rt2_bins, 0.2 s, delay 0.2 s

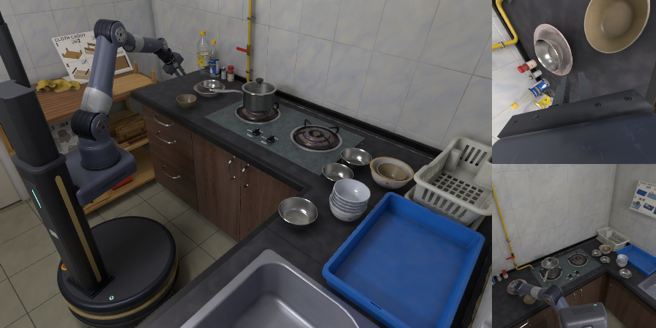R 704 78 160, 56 -8 -82, -81 12 -57, 19. Base. Camera -592 -1088 818, 70 40 -59, 51 -86 2

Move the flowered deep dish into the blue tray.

0 141 132 114 126 121 106 211 128 128 128
